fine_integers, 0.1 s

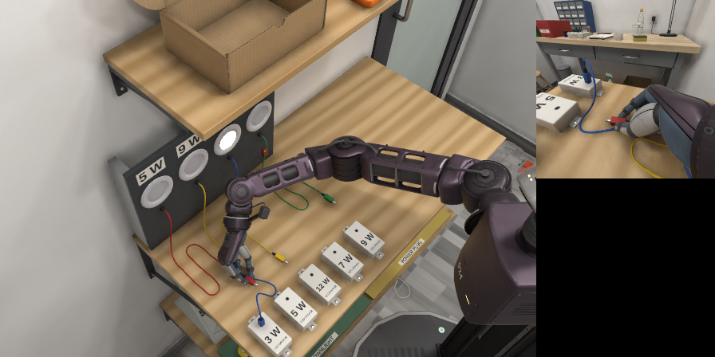R 563 -93 13, -45 46 -77, 72 69 0, 0, tips 14 30 105, 16 49 106, 5 37 58, -8 34 52, -17 33 47. Base. Camera 531 448 1132, -2 -59 -81, -100 2 1
56287,-9322,1250,-9671,-22800,-3522,25,1351,3036,10503,1567,4935,10604,487,3706,5770,-829,3419,5190,-1734,3324,4672,0,0,0

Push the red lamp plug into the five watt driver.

56293,-9310,1436,-9569,-22912,-3542,0,1449,5104,9710,1657,3032,9795,543,3703,5560,-826,3419,4989,-1738,3324,4477,11,6,0
